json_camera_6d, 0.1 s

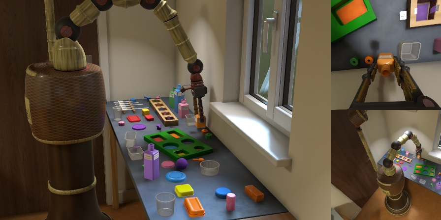R 187 36 2359, 12 94 33, -18 -31 93, 47. Camera 1633, 0 -95 -32
{"arm": {"position": [0.187, 0.036, 2.359], "rotation": [-0.977, 0.170, -0.127, -0.175, -0.308, 0.935], "gripper": 0.047}}

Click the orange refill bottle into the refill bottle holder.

{"arm": {"position": [0.162, -0.011, 2.367], "rotation": [-0.976, 0.166, -0.138, -0.184, -0.309, 0.933], "gripper": 0.036}}
